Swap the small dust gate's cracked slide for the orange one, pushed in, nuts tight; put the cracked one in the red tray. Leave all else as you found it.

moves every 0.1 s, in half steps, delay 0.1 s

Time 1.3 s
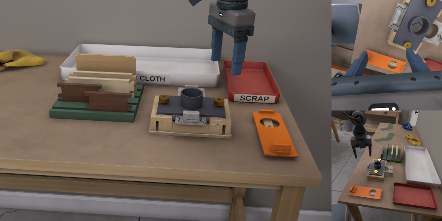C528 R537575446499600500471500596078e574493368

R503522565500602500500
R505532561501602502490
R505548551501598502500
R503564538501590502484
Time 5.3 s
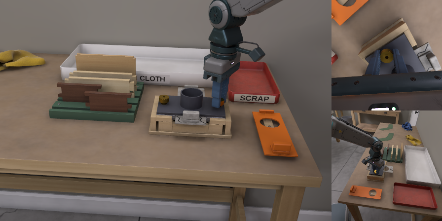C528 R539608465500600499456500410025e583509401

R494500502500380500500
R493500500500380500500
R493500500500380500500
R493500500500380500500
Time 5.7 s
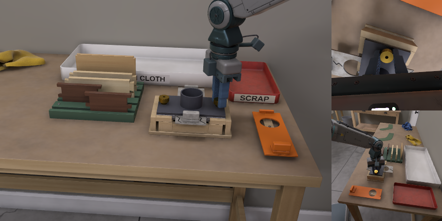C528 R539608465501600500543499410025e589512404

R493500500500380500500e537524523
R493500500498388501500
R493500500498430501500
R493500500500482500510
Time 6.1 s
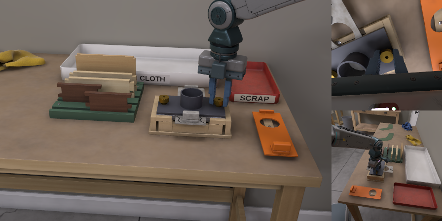C528 R539608465501600500596499470025e597516408

R494500499501546502509
R497500500498596501500
R502500499498616501500
R500500500500618500500
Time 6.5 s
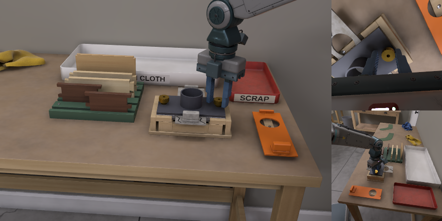C528 R538608465500600500575500434034e594515407

R503500500500620500500
R503500500500620500500
R501500502500620500500e474488485
R500498500501620502500
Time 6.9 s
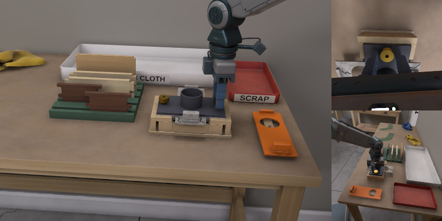C528 R538608465500600500483500401034e585510402

R502500499501620502500
R499500498500618500500
R499500498498618501500
R501500502498618501500
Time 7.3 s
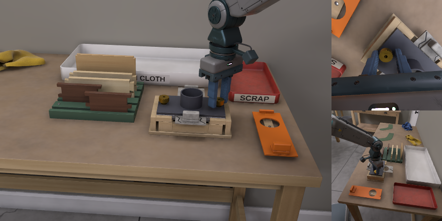C528 R538608465500600500419500442034e580508400

R501498502500620500500
R500500500500620500500
R500500500501618502500e479494488
R500500500501618502500
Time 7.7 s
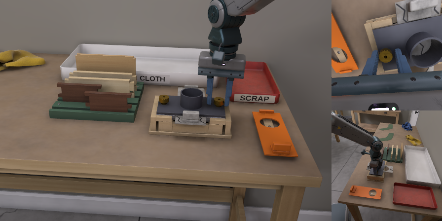C528 R538608465500600500404500527034e574507397

R502500499500620500500
R500500500500620500500
R501498502501620502500
R503498500501618502500
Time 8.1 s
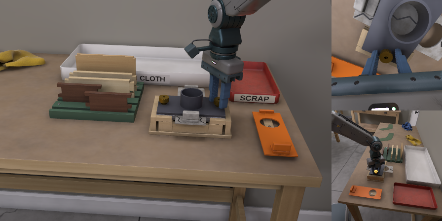C528 R538608465500600500462500592034e568507394

R502500499500618500500
R500502500500620500500e477502492
R500500500501620502500
R502498499501610502500
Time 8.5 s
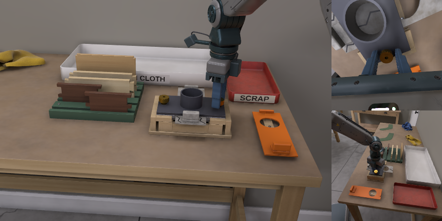C528 R538608465500600500548500588034e562507392

R500500500500570500500
R500502500500518500480
R501500502500454500500
R500498500499404498500
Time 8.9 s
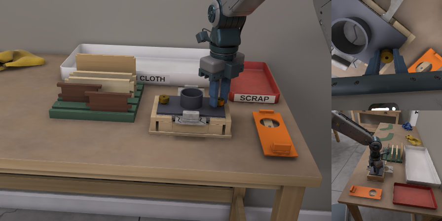C528 R538608465500600500576500565025e559507390

R500498500499384498500
R500498500500380500500
R500498500500380500500
R500498500500380500500
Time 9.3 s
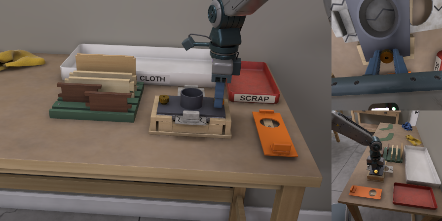C528 R538608465500600500500500600025e564506393

R500498500502380499500
R500500503502380499500
R500500503500380500500
R500500503500382500500e533506515
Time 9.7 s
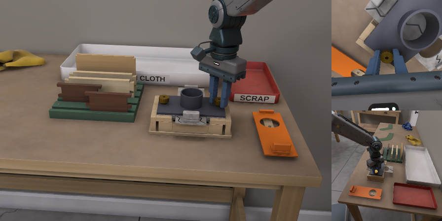C528 R538608464499600500422500562025e570506395

R498500504502382499500
R497500502502380499500
R497500502500380500500
R495500504500380500500
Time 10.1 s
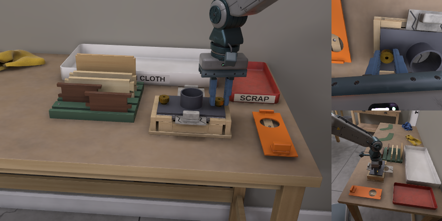C528 R538608464500600500402499478025e576507397

R495500504502380499500
R494500502502380499500
R494500502502380499500e534512519
R494500502500380500500
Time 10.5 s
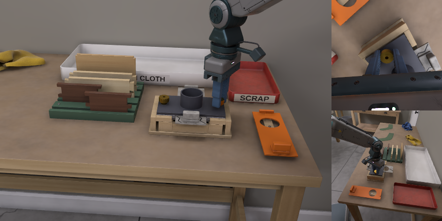C528 R539608465500600499456500410025e582509400

R493500500500380500500
R493500500500380500500
R493500500500380500500
R493500500500380500500
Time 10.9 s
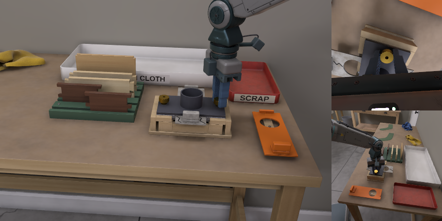C528 R539608465501600500543499410025e590512404

R492500499498380501500
R492500499498388501500
R492500499498430501500
R493500498498474501500
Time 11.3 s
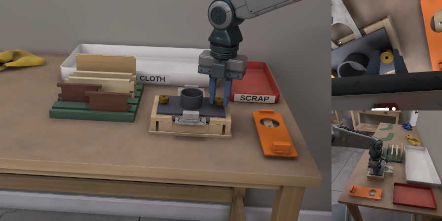C528 R539608465501600500596499473024e597516409

hold
hold
R500500500500500500500
hold
hold
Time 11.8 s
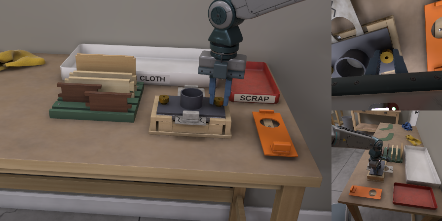C528 R539608465501600500597499476024e597516409

hold
R496500498500552500510
R493500498500602503500
R494500499501618502500
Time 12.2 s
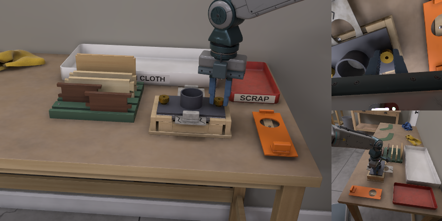C528 R539608465501600500592499462035e596516408

R500500500500620500500
R502500499498620501500
R503500500498620501500
R500500500500618500500e472490486
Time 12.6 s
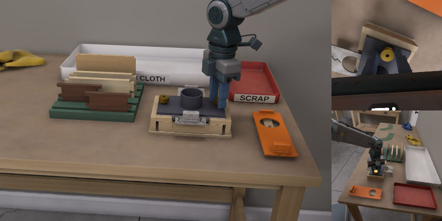C528 R538608465500600500517500401034e586510403

R498498501500618500500
R500498500500620500500
R502500499500620500500
R500500500500618500500
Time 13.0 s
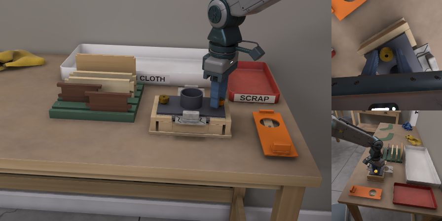C528 R538608465500600500442500418034e582509400

R501500502501618502500
R500500500501620502500
R502500499500620500500
R500500500500618500500e478496491
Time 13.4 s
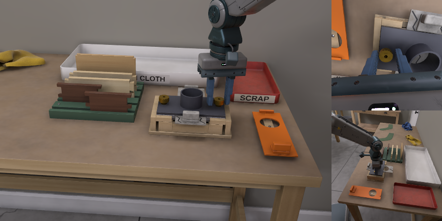C528 R538608465500600500400500505034e573507396

R500500500501618502500
R502500499501620502500
R500498500501620502500
R500498500501620502500
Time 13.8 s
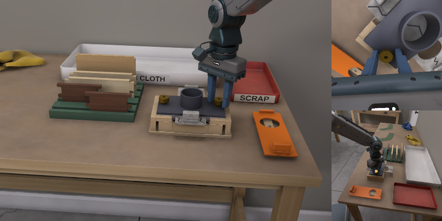C528 R538608465500600500433500574034e569506395

R503500500501620502500
R503500500498618501500
R500500500498618501500
R500500500500620500500
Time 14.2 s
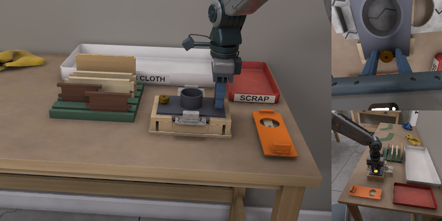C528 R538608465500600500516500599034e563506392

R500500500503612500500
R500500500503568500500
R500500500500516500479
R500500500499454498500e519498509
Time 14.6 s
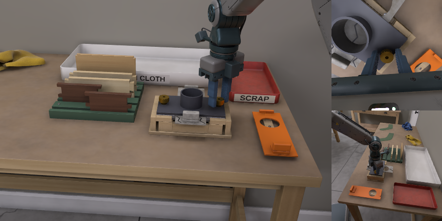C528 R538608465500600501579499562034e558507390

R500500500499406498500
R500500500500384500500
R500500500499380498500
R500500500499380498500
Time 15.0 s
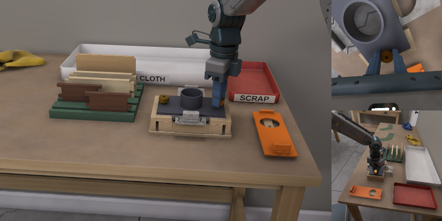C528 R538608465500600501534500594023e563506392

R501500502499380498500
R500500503500380500500
R498500501500380500500
R498500501500380500500
